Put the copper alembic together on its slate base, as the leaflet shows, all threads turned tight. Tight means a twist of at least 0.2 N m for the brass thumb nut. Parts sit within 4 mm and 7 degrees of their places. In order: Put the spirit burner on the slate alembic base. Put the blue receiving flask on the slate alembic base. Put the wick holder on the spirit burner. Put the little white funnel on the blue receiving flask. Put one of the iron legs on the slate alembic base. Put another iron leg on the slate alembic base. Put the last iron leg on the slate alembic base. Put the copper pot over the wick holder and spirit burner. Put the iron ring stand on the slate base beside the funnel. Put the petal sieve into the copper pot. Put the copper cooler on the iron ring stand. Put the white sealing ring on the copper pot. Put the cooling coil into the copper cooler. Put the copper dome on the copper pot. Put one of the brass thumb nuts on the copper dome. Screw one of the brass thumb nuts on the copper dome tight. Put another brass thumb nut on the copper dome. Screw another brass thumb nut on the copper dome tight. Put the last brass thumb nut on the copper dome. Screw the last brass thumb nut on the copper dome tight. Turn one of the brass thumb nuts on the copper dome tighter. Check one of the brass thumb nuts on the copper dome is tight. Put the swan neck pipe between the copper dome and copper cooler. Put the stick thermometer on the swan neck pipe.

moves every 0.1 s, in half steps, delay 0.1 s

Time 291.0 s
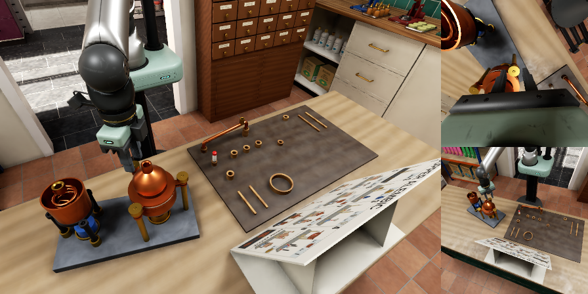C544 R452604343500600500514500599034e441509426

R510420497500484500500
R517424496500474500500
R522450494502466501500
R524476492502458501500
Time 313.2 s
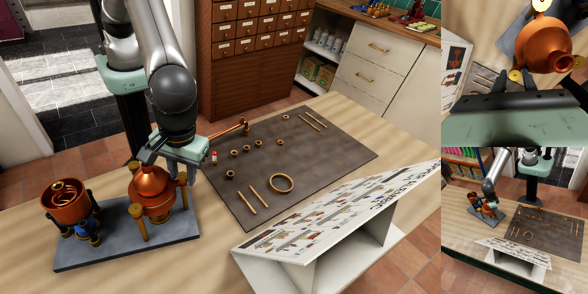C544 R481612336500600500408500538032e447526415

hold
hold
R501500498500506500500
R501500498500530500500
R503500499498556499500
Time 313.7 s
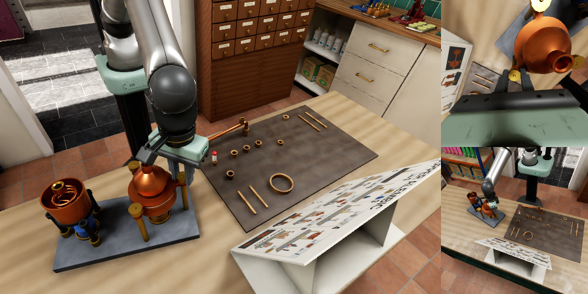C544 R481612336500600500409500542025e448526415

R502500501498566499500
R502500501500564500500
R503500499500540500500
R503500499500514500500
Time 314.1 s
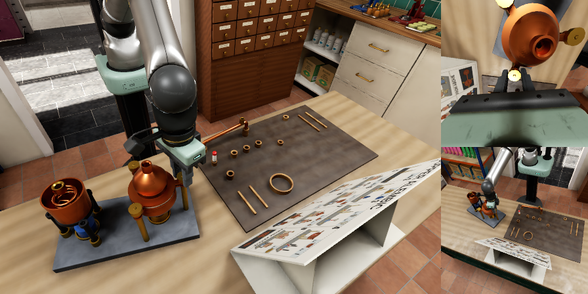C544 R481612336500600500437500578026e450527416

hold
hold
R503500499501532498500
R503500499501560498500
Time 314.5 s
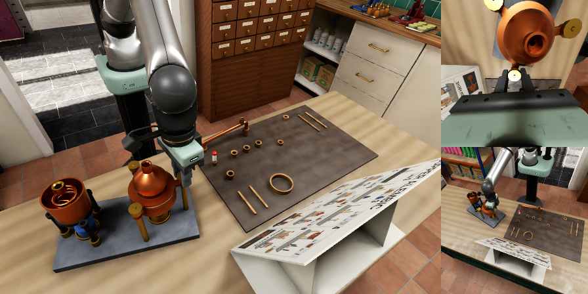C544 R481612336500600500442500582026e451527417

R503500499498542499500
R501500498498514499500
hold
hold
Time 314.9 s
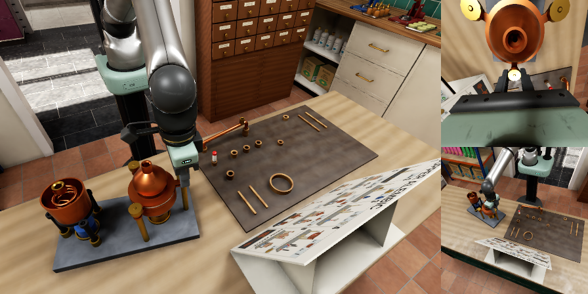C544 R481612336501600500464500593025e452527417

R501500498500524500500
R501500498500544500500
R501500498500532500500
hold
